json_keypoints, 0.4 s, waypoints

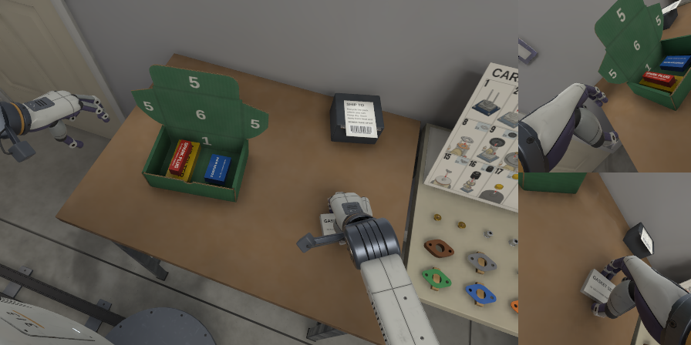R 498 -375 819, 6 -13 -99, 92 40 0, 58, tips 15 10 125, 23 84 126, 6 82 125, -10 40 66, -22 39 60. L 470 210 934, 24 -7 -97, -93 27 -25, 63, tips 15 -8 124, 24 -86 126, 6 -86 126, -10 -41 66, -21 -39 59. Camera 189 -283 1513, 47 16 -87, 34 -94 1
{"right": {"points": [490.8, -359.1, 938.0, 461.8, -390.4, 819.2, 533.5, -359.1, 819.3], "thumb": [15.0, 9.6, 124.6], "index": [23.5, 83.5, 125.7], "middle": [6.4, 82.2, 125.3], "ring": [-9.7, 40.3, 65.8], "little": [-21.6, 39.0, 59.6]}, "left": {"points": [441.0, 219.2, 1050.2, 431.3, 221.5, 923.7, 508.3, 199.0, 944.5], "thumb": [15.0, -8.0, 124.0], "index": [23.7, -86.1, 125.9], "middle": [6.4, -85.7, 125.6], "ring": [-9.7, -40.6, 65.6], "little": [-21.2, -38.8, 59.4]}}

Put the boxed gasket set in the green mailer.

{"right": {"points": [490.3, -358.5, 933.8, 467.1, -387.4, 815.0, 527.6, -361.1, 815.1], "thumb": [15.0, 15.6, 124.6], "index": [23.4, 77.8, 125.7], "middle": [6.4, 74.2, 125.4], "ring": [-9.8, 40.4, 66.0], "little": [-21.2, 39.2, 59.5]}, "left": {"points": [440.8, 219.3, 1050.2, 431.3, 221.6, 923.7, 508.1, 199.1, 944.5], "thumb": [14.9, -8.1, 124.0], "index": [23.7, -86.3, 125.9], "ring": [-9.8, -40.6, 65.8], "little": [-20.9, -38.8, 59.5]}}
